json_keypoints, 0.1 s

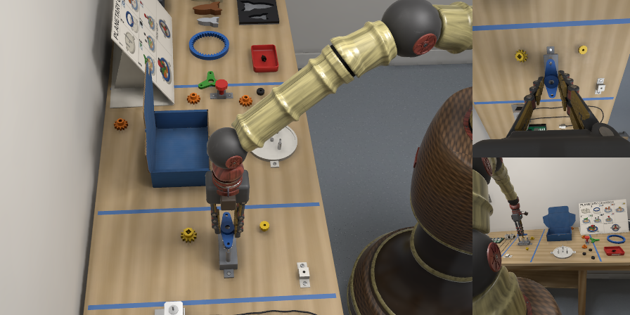R 599 473 917, 0 0 -100, -92 -39 0, 32. Camera 334 1212 2105, 20 -61 -77, -94 -33 2
{"arm": {"points": [599.0, 473.5, 1036.5, 622.5, 483.7, 916.4, 574.5, 463.2, 916.6]}}

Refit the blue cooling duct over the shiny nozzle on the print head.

{"arm": {"points": [598.8, 473.6, 1022.3, 620.6, 482.7, 902.2, 575.8, 464.1, 902.4]}}
